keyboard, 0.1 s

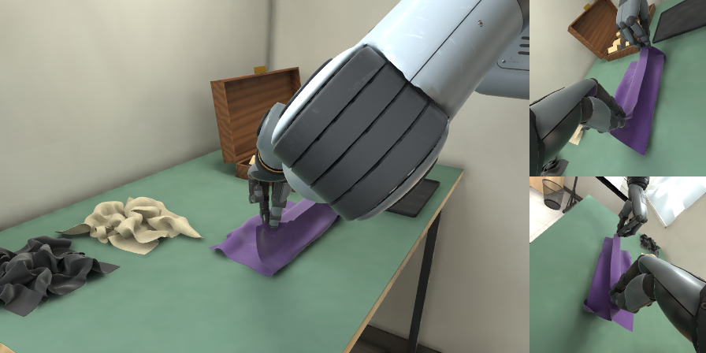R 150 351 946, 0 100 -2, -74 -1 -67, 0, tips 16 39 123, 23 47 124, 6 48 124, -14 43 56. L 28 351 747, 0 100 5, 22 5 -97, 0, tips 16 -38 125, 24 -51 125, 6 -50 126, -14 -43 56. Base. Camera 1224, 1 34 94, 100 -4 0

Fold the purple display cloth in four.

R> a7 f6 w5 L> a7 f6 w5
